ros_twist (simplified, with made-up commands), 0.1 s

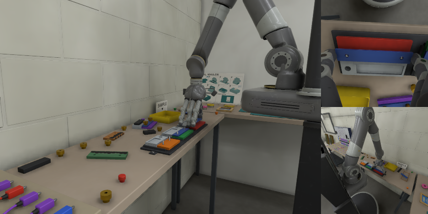R 422 45 845, 0 0 -100, -22 98 0, 152, tips 0 -89 176, 30 111 168, 0 87 178, -30 110 168. Base. Camera -129 963 1085, 64 -75 -17, -76 -65 1

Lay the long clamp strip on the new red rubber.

twist: {linear: {x: 0.001, y: 0.000, z: -0.012}, angular: {x: 0.00, y: 0.00, z: 0.00}}
gripper: {position: 0.138}
thumb: {thumb_x: 0.000, thumb_y: 0.000, thumb_z: 0.000}
index: {index_x: 0.000, index_y: 0.000, index_z: 0.000}
middle: {middle_x: 0.000, middle_y: 0.000, middle_z: 0.000}
ring: {ring_x: 0.000, ring_y: 0.000, ring_z: 0.000}
cmd_vel: {linear: {x: 0.000, y: 0.000}, angular: {z: 0.00}}
